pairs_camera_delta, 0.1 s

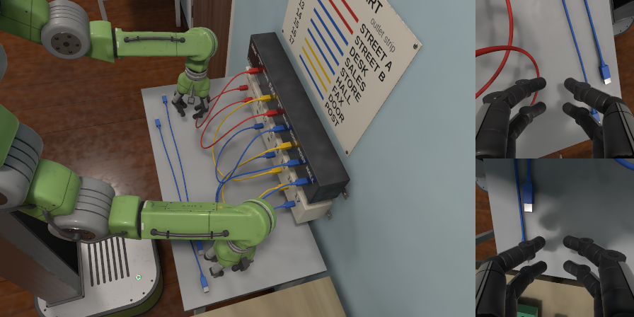R -30 260 875, -23 56 80, 90 -19 39, 21, tips 18 -19 146, 18 18 147, -18 19 146, -18 -19 146. L -149 -151 1100, -21 56 80, -98 -18 -13, 22, tips 18 19 147, 18 -19 146, -18 -19 147, -18 19 147. Base. Camera 925, 10 -54 -84

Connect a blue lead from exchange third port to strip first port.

R: position x=+0 y=+0 z=+0 grip=+1 thumb thumb_x=+0 thumb_y=-1 thumb_z=+0 index index_x=+0 index_y=+0 index_z=+0 middle middle_x=+0 middle_y=+0 middle_z=+0 ring ring_x=+0 ring_y=+0 ring_z=+0 | L: position x=-16 y=+11 z=+4 rotation rx=+1.9 ry=-6.1 rz=-7.2 grip=+1 thumb thumb_x=+0 thumb_y=+0 thumb_z=+0 index index_x=+0 index_y=+0 index_z=+0 middle middle_x=+0 middle_y=-1 middle_z=+0 ring ring_x=+0 ring_y=+0 ring_z=+0 | base forward=+0 left=+0 turn_left=+0.0
